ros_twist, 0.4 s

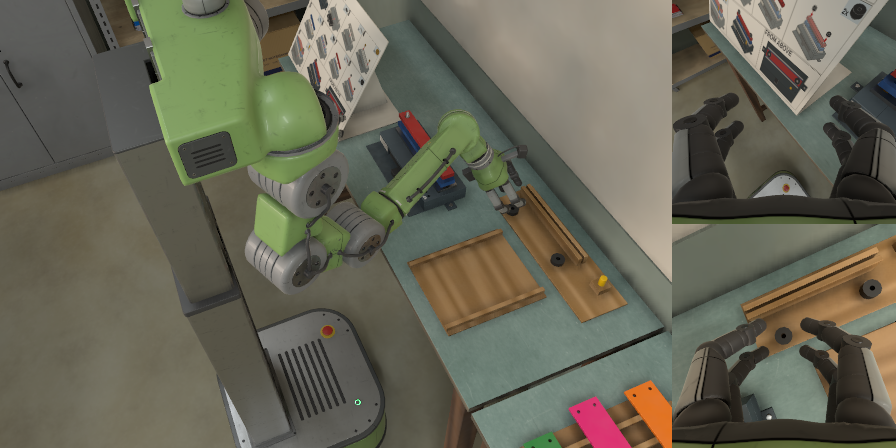R 574 -80 926, 52 -16 -84, -37 -93 -5, 37, tips 19 -27 146, 18 26 146, -18 27 147, -18 -27 146. L 253 306 956, 51 61 -62, 77 -64 0, 101, tips 18 59 146, 18 -58 147, -18 -58 146, -18 59 147. Base. Camera -43 -822 1999, 16 60 -78, 93 -36 -8

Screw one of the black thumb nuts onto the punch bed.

right_twist: {linear: {x: 0.009, y: 0.000, z: -0.031}, angular: {x: 0.14, y: 0.44, z: 0.01}}
right_gripper: {position: 0.025}
right_thumb: {thumb_x: 0.000, thumb_y: 0.016, thumb_z: -0.002}
right_index: {index_x: 0.000, index_y: -0.016, index_z: 0.000}
right_middle: {middle_x: 0.000, middle_y: -0.019, middle_z: 0.001}
right_ring: {ring_x: 0.000, ring_y: 0.016, ring_z: 0.000}
left_twist: {linear: {x: 0.000, y: 0.000, z: 0.000}, angular: {x: 0.00, y: 0.00, z: 0.00}}
left_gripper: {position: 0.101}
left_thumb: {thumb_x: 0.000, thumb_y: 0.000, thumb_z: 0.000}
left_index: {index_x: 0.000, index_y: 0.000, index_z: 0.000}
left_middle: {middle_x: 0.000, middle_y: 0.000, middle_z: 0.000}
left_ring: {ring_x: 0.000, ring_y: 0.000, ring_z: 0.000}
cmd_vel: {linear: {x: 0.000, y: 0.000}, angular: {z: 0.000}}
